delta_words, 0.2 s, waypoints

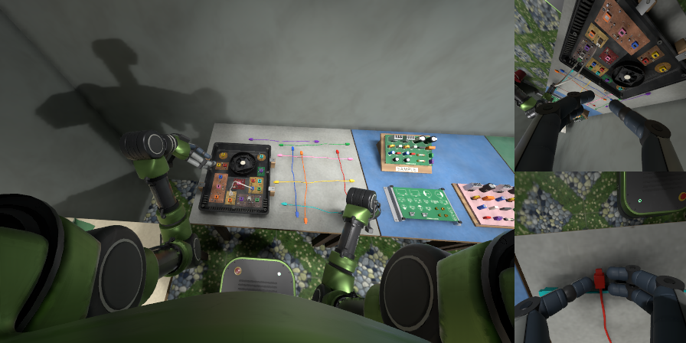R 425 792 236, 1 100 1, -100 1 5, 17, tips 0 -18 129, 12 16 131, -12 16 131. L -181 542 384, 62 78 12, -44 21 88, 28, tips 0 21 146, 12 -17 147, -12 -31 147. Base. Camera 792, 0 85 52, 100 0 0

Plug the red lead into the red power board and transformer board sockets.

R down 2 tipaway 0 close 8t500505501i500494500m500495500 L near 1 tipaway 0 open 1t500501500i500500500m500500499 B500500500
